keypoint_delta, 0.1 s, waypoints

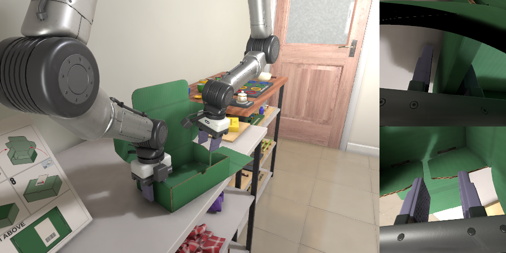R 57 371 774, -13 98 13, -68 -19 71, 40. L -103 429 596, 0 100 0, 72 0 70, 27. Base. Camera 457, 0 37 93, 100 1 0

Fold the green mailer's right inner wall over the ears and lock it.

R509494516503498493513505491 L500506500497500497503500503 B500500500
